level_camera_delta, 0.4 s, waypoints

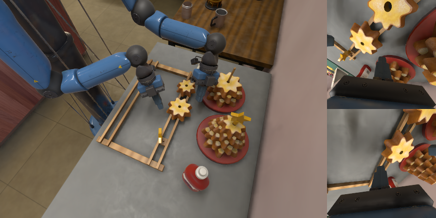R -29 606 350, 33 86 -38, 94 -28 19, 0. L 138 607 383, -16 86 -48, 94 28 19, 0. Base. Camera 712, -2 88 48, 100 3 0

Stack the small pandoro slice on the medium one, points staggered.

R502526500500500500500 L500526500500500500500 B500500500
